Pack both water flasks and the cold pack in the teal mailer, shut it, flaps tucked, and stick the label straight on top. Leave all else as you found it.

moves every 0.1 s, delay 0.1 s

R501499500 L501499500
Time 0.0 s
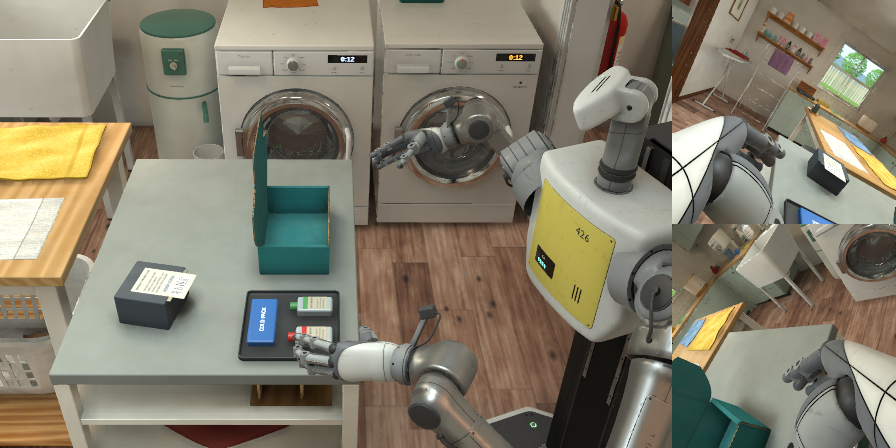C536 R537736645422529445457539581104t509490633i525612635m507613635r489613631e648774651 L504729486461538584592506540103t509510633i525388635m507387635r489387631e607759411

R501498500 L501497500
R501494500e500494500 L501493500e500494500
R501488500e500488499 L502488500e501488500
R502482499e500483499 L502482500e501483500
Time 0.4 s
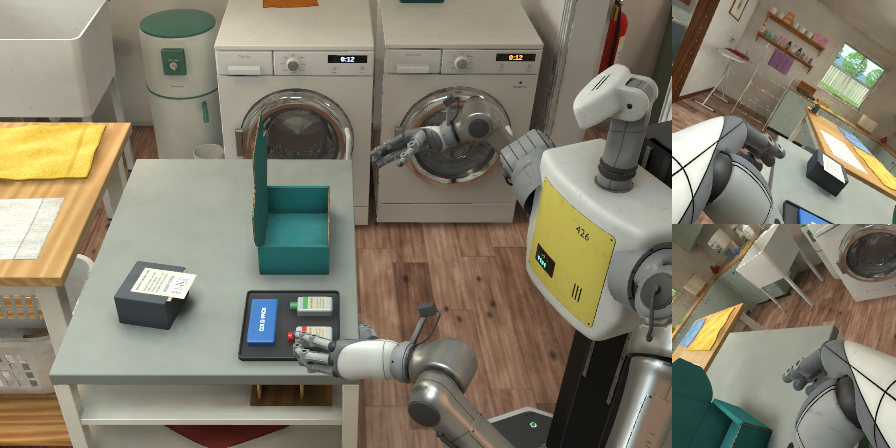C536 R536734645422529445457539581104t509490633i525612635m507613635r489613631e648771651 L504726486461538584592506540103t509510633i525388635m507387635r489387631e607756411

R502477499e499479502 L501478499e499480500
R501473500e498475506 L501473499e498476499
R501474500e498476505 L501474500e498476499
R501477500e499479501 L501477500e499478500
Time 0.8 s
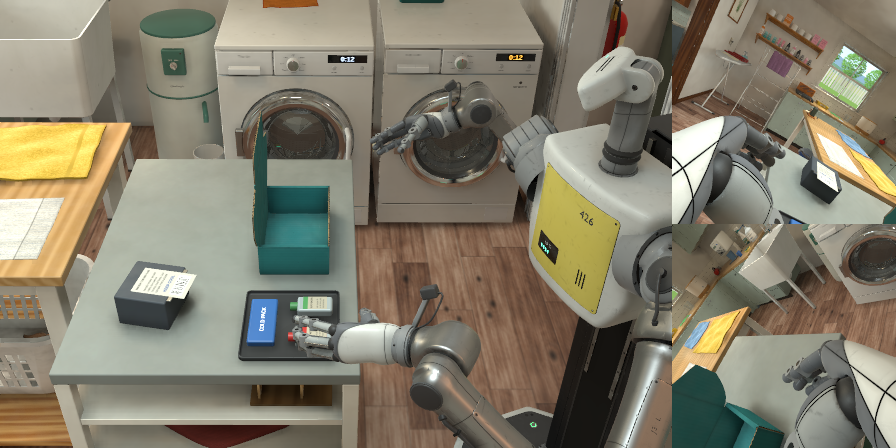C536 R537723645422529445457539581104t509490633i525612635m507613635r489613631e647761652 L504716486461538584592506540103t509510633i525388635m507387635r489387631e606746411

R501477500e499479500 L501477500e500479500
R501477500e500479500 L502477500e500479500
R502478500e500479500 L502478500e500479500
R502480500e500480499 L501480499e501480500
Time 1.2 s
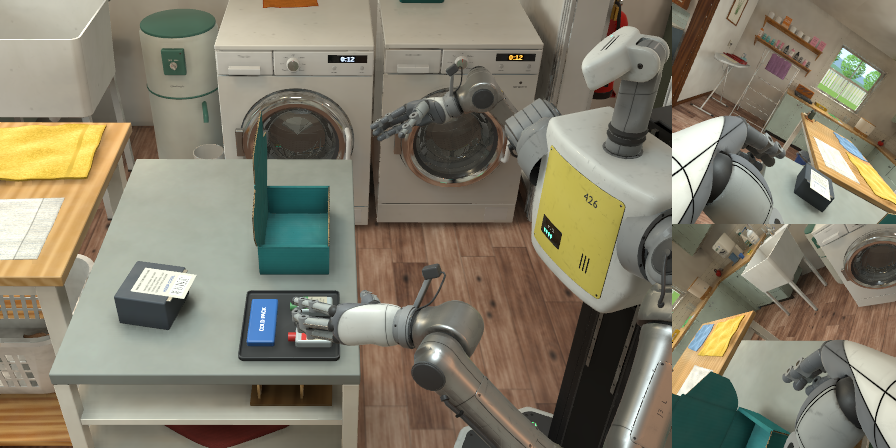C536 R537714645422529445457539581104t509490633i525612635m507613635r489613631e647752653 L504706486461538584592506540103t509510633i525388635m507387635r489387631e606737411

R501479500e500480499 L501479499e500480500
R501478499e499479500 L501478500e500479500
R501479499e500479500 L502478500e500479500
R501478500e500479501 L502478500e500479500
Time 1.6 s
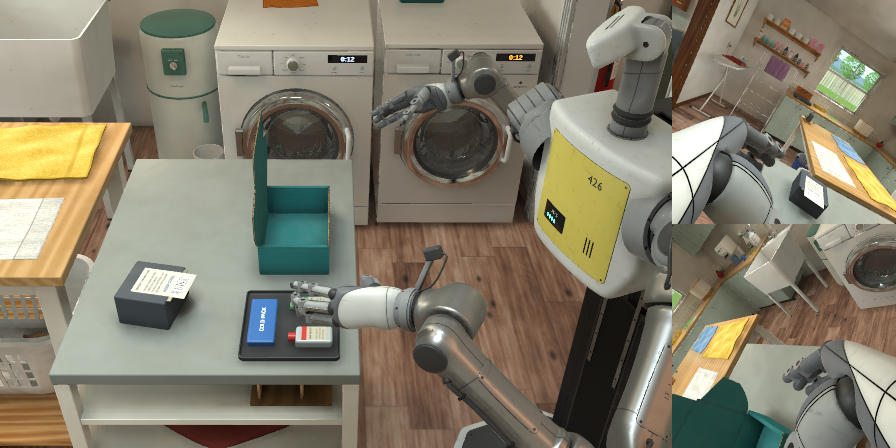C536 R536705645422529445457539581104t509490633i525612635m507613635r489613631e647743652 L504697486461538584592506540103t509510633i525388635m507387635r489387631e606728411

R502477500e499479501 L501477500e500479500
R502478500e499480500 L501478500e500479500
R501479500e500480499 L501479500e500480500
R501479500e500479499 L502479499e501480500
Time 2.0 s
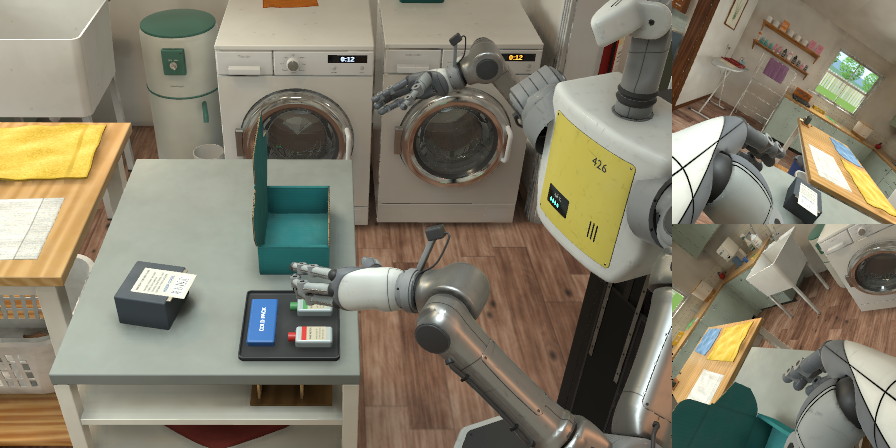C536 R536696645422529445457539581104t509490633i525612635m507613635r489613631e647734652 L504688486461538584592506540103t509510633i525388635m507387635r489387631e606719411

R501481500e501481497 L502481499e502481500
R502485500e501485494 L502485500e503483501
R502491499e501491495 L501491500e501490501
hold
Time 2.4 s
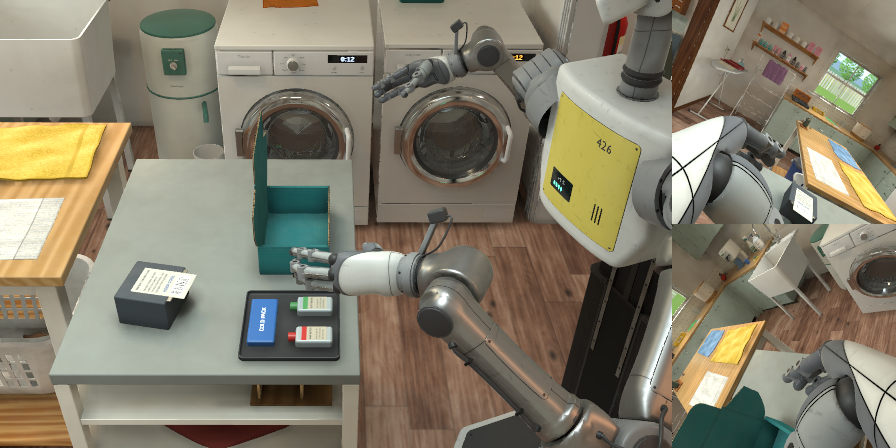C536 R537690645422529445457539581104t509490633i525612635m507613635r489613631e648727650 L504682486461538584592506540103t509510633i525388635m507387635r489387631e607712411

hold
hold
hold
hold
hold
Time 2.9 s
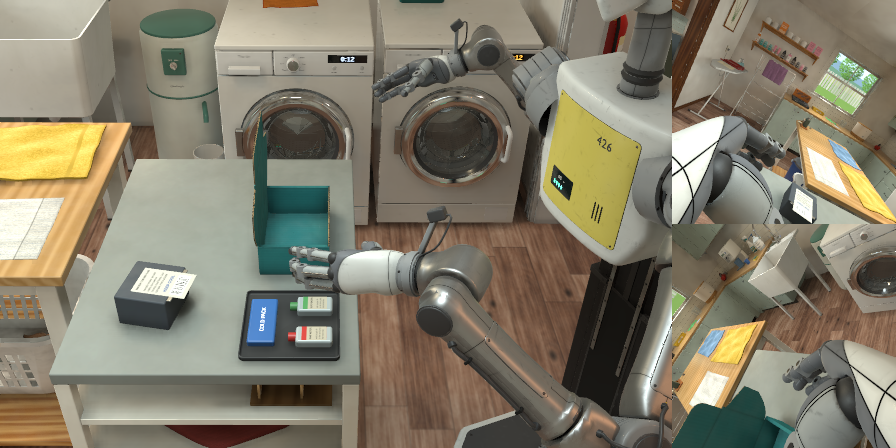C536 R537690645422529445457539581104t509490633i525612635m507613635r489613631e648727650 L504682486461538584592506540103t509510633i525388635m507387635r489387631e607712411

Li498500500m499513500r500505501
Li495500500m498542489r499529498
Li493500500m499560463r499563474
Li494500500m501548448r501562447
Li496500500m502523458r505534447
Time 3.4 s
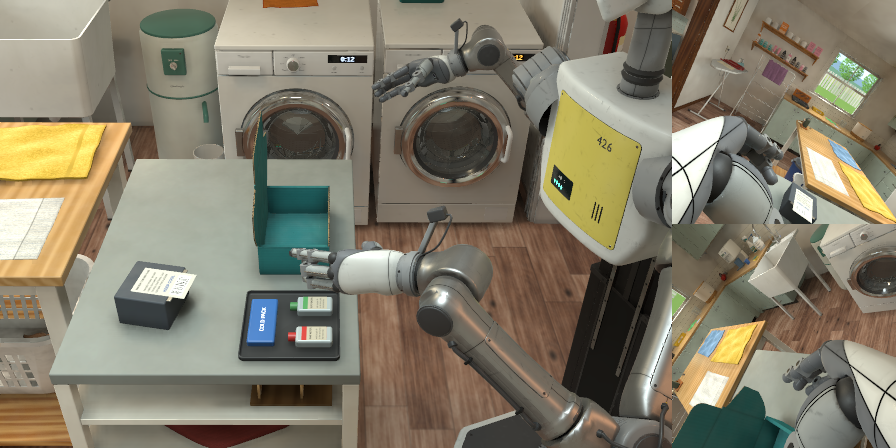C536 R537690645422529445457539581104t509490633i525612635m507613635r489613631e648727650 L504682486461538584592506540079t509510633i519388635m505441612r484438619e607712411

Lm501505480r503509470
Lr499500489
R501499500 Lr500500495
Lm500500499
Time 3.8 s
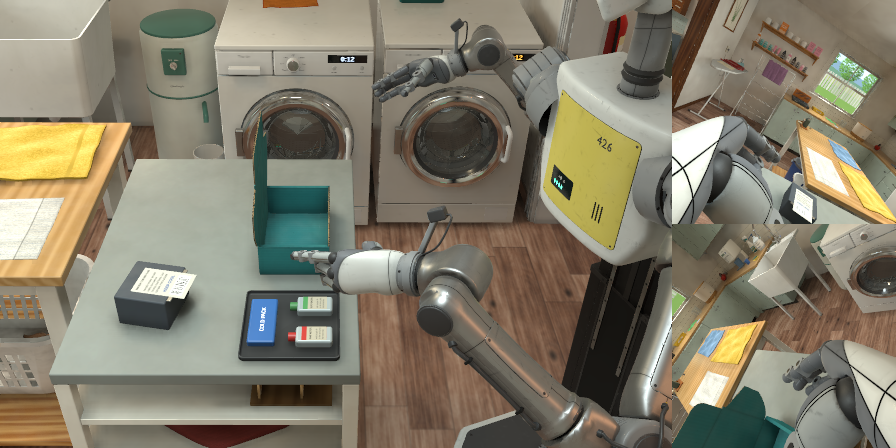C536 R537689645422529445457539581104t509490633i525612635m507613635r489613631e648727651 L504682486461538584592506540072t509510633i516389635m506453581r489457574e607712411

L503498502502501500500r500500498
L507495505505502500500e502500499
L511492508508504500500e504500498
L516488511512505499500e506501498
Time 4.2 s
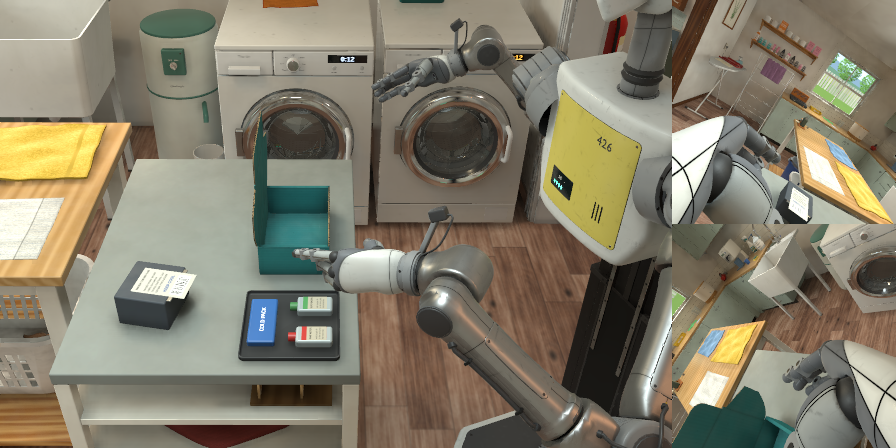C536 R536690645422529445457539581104t509490633i525612635m507613635r489613631e648727651 L506681488463534586592504538072t509510633i516390635m507453580r489456572e608712411

L520485513516507498500e508502498
L523481513520508497500e510503497
L526476512525509496500e511503496
L528472509529509495500e513504496
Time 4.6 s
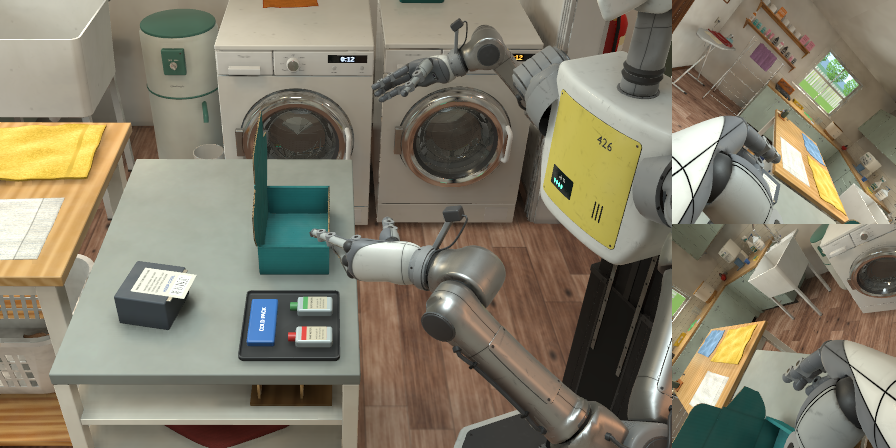C536 R536689645422529445457539581104t509490633i525612635m507613635r489613631e648727650 L515673494473511596596492528072t509510633i516390635m507453580r489457572e612713409

L528469504532509493500e515504496
L527465497536509490500e517504496
L524464488540509487500e518505496
L518467479543507484500e519506497
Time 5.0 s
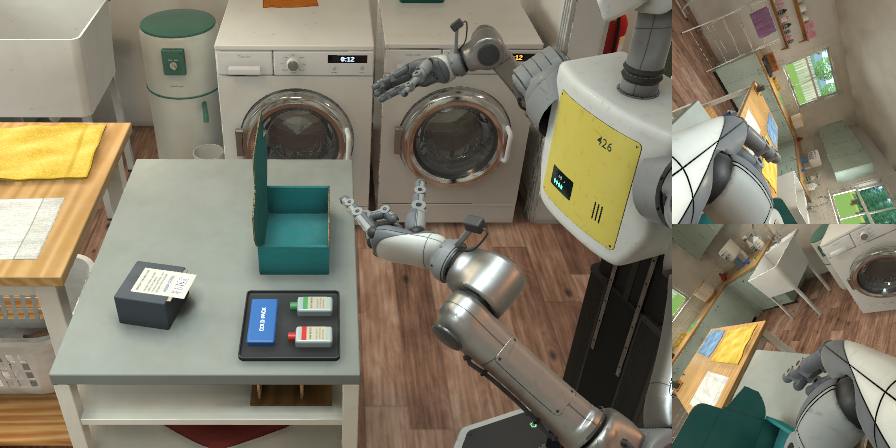C536 R536689645422529445457539581104t509490633i525612635m507613635r489613631e648727651 L526657494484466593596471506072t509510633i516390635m507453580r489457572e619713407

L510472468545505481500e520507498
L501480459547504478500e521508499
L492492452548502475500
L484507448548499471500
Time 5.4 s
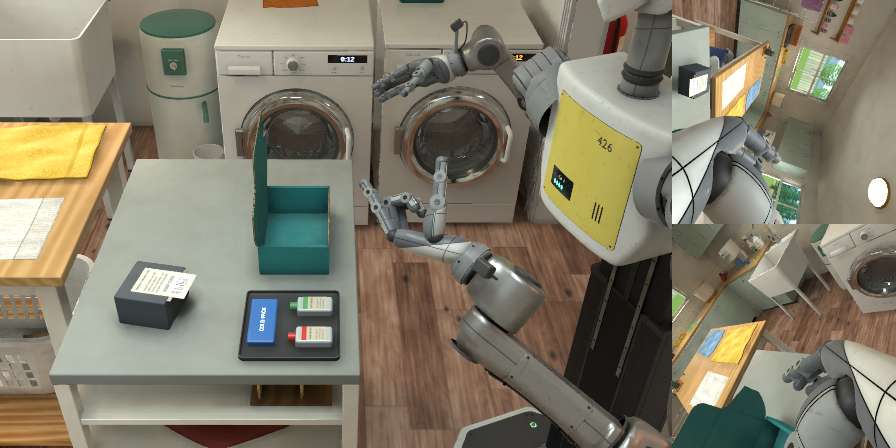C536 R537689645422529445457539581104t509490633i525612635m507613635r489613631e648727651 L528645478471421555583451473072t509510633i516390635m507453580r489457572e628714405

L480523446547497468500e521503498
L477539448545496466500e520503499
L478555454542494464500e517501498
L482565461539493463500e515498496
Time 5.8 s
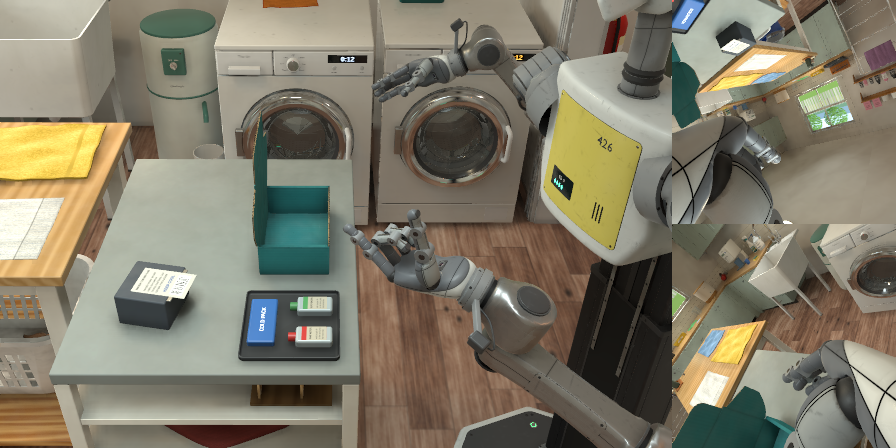C536 R537689645422529445457539581104t509490633i525612635m507613635r489613631e648727650 L518657453432427498559447439072t509510633i516390635m507453580r489457572e637715403

L488573470535494462500e512496496
L496576480532495462500e510495496
L504578489529495461500e508494495
L513574496526495462500e506493495
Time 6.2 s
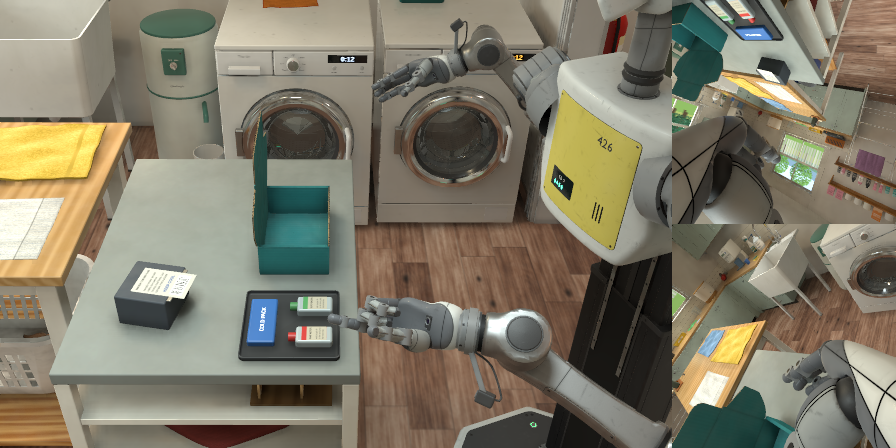C536 R536689645422529445457539581104t509490633i525612635m507613635r489613631e648727651 L512691440408482466538458418073t509510633i516390635m507453580r489457572e642714402

L520569501524496464500e506492495
L524562504522496465500e504491494
L527553505521495467500e502491494
L527542504520494470500e501491494
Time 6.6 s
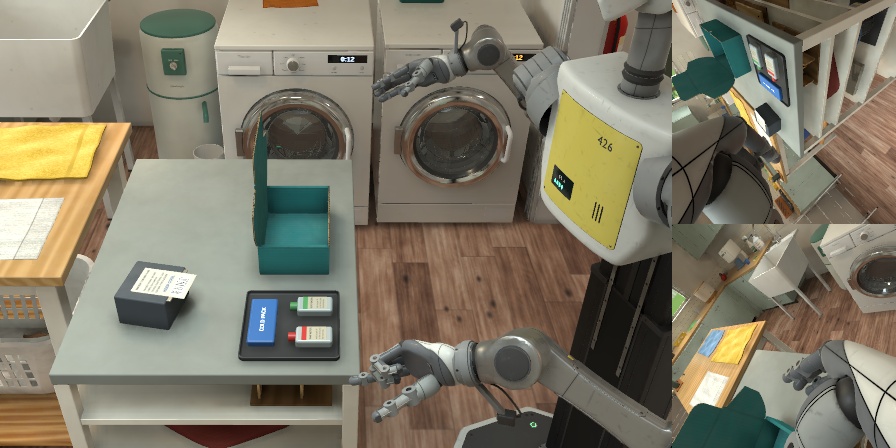C536 R537689645422529445457539581104t509490633i525612635m507613635r489613631e648727651 L521723441416542465526473407072t509510633i516390635m507453580r489457572e645711401

L525531503519493474500e500491494
L521521502518493477500e499491494
L518514500516493480500e498491495
L516509500514493483500e498492496
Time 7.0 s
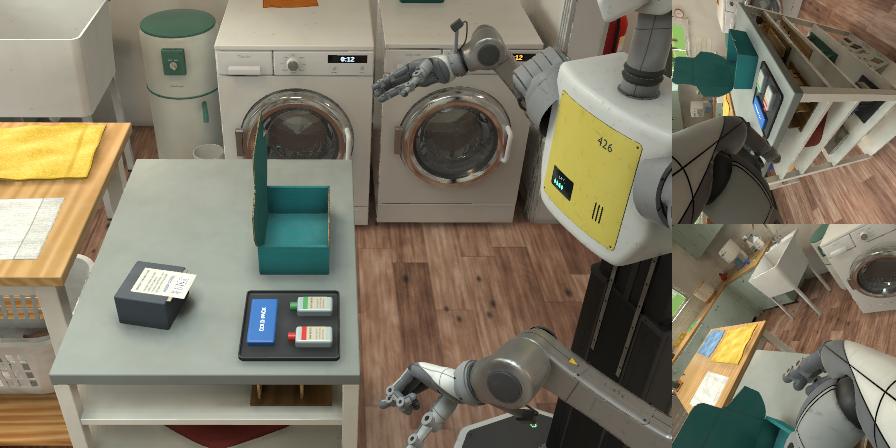C536 R537689645422529445457539581104t509490633i525612635m507613635r489613631e648727651 L532738442441577474528490405073t509510633i516390635m507453580r489457572e646708398

L513505500511494486500e498494497
L510502501509495489500e498496498
L508501501507497492500e498497499
L505500501504498495500
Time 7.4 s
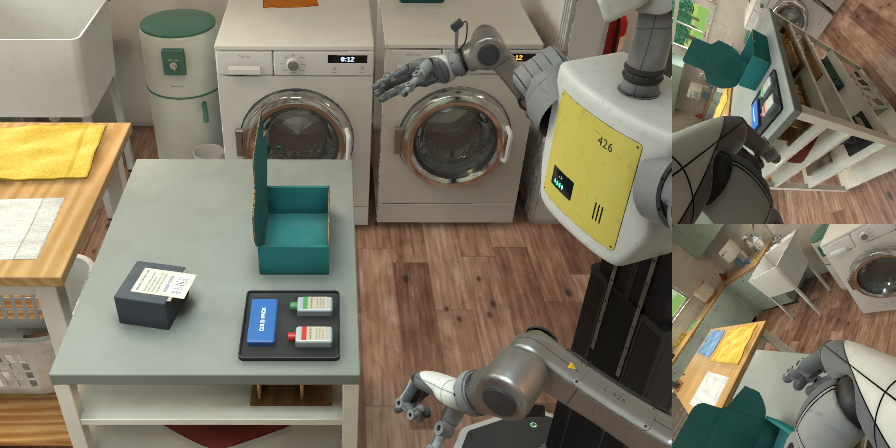C536 R536689645422529445457539581104t509490633i525612635m507613635r489613631e648727651 L538741443459590484535499406073t509510633i516390635m507453580r489457572e646707398

L503499500
hold
L501499500
hold
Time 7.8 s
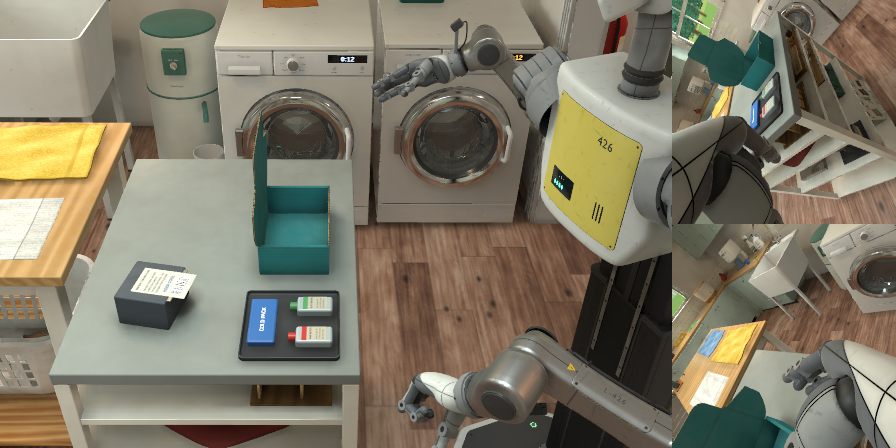C536 R536689645422529445457539581104t509490633i525612635m507613635r489613631e648727651 L539741443462591485536500407073t509510633i516390635m507453580r489457572e646706397

hold
hold
hold
L502498501
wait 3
B500496496
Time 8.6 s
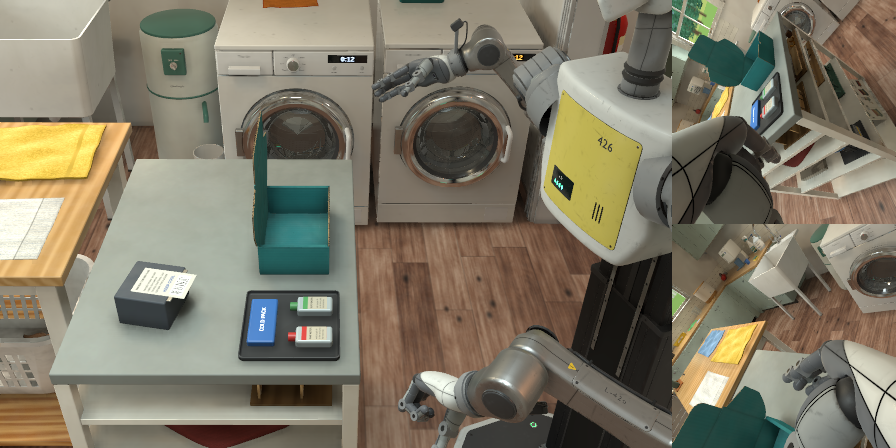C536 R536689645422529445457539581104t509490633i525612635m507613635r489613631e648727651 L539741443462591485536500407073t509510633i516390635m507453580r489457572e646706397

B498485488
B497472478
B495460468
B494451459
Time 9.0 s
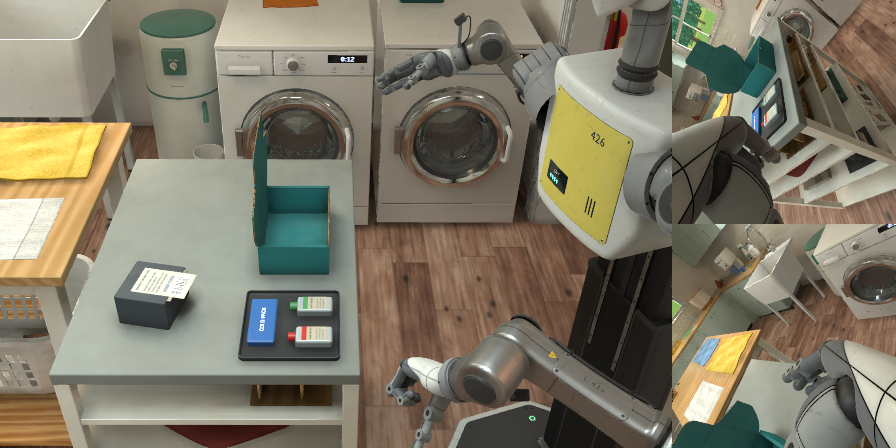C536 R540689661418529450462538584104t509490633i525612635m507613635r489613631e652727661 L531741460461591488530501405073t509510633i516390635m507453580r489457572e634706408

B492444453
B491439450
B491438449
B492440450
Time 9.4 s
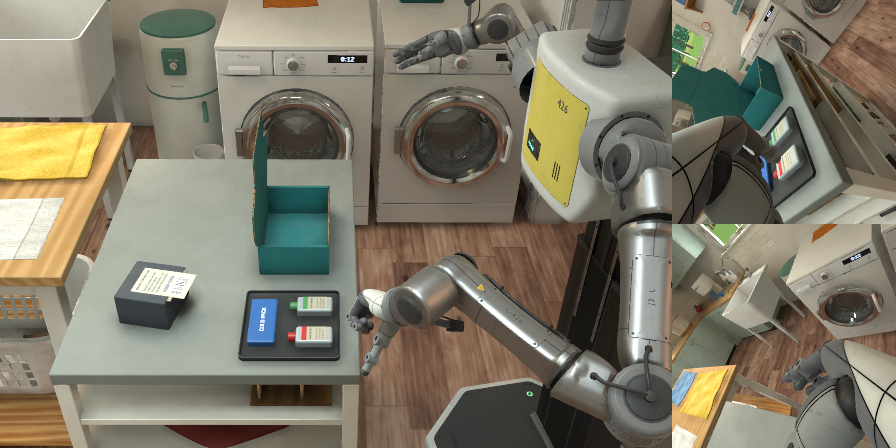C536 R553689701412529462475539589104t509490633i525612635m507613635r489613631e664727684 L514741504460591494516500401073t509510633i516390635m507453580r489457572e609706436

B493445454
B494452460
B495463469
B497475479
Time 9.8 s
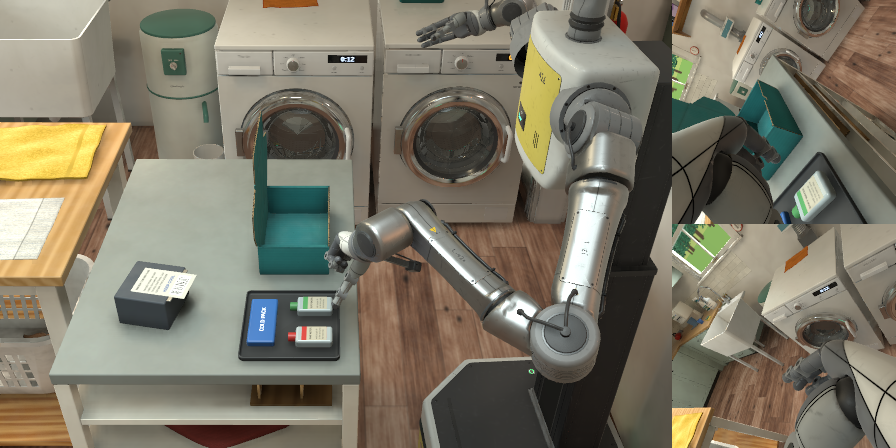C536 R568690733408529473486539591104t509490633i525612635m507613635r489613631e676727701 L505740541459591498504499400072t509510633i516390635m507453580r489457572e591706462

B499488490
hold
hold
hold
